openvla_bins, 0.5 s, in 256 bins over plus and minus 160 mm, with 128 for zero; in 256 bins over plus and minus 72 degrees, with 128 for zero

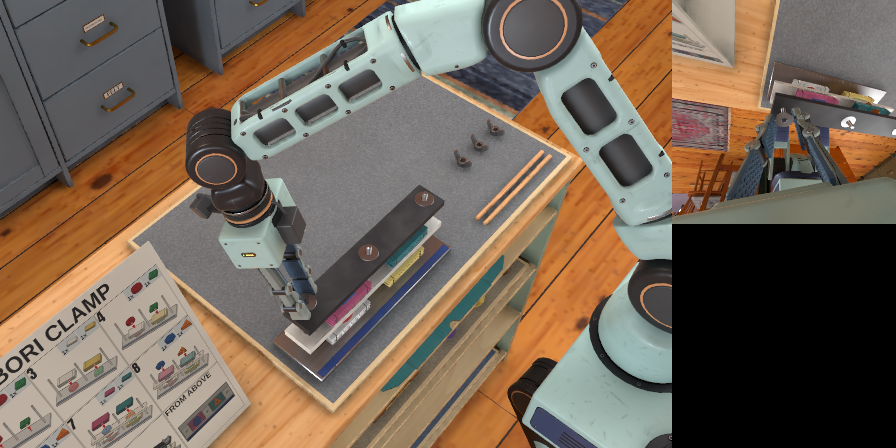R -48 96 1063, 30 64 71, 20 -77 61, 28. Base. Camera 1064, 0 -62 -79

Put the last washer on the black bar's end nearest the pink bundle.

128 133 135 128 128 128 42 128 128 128
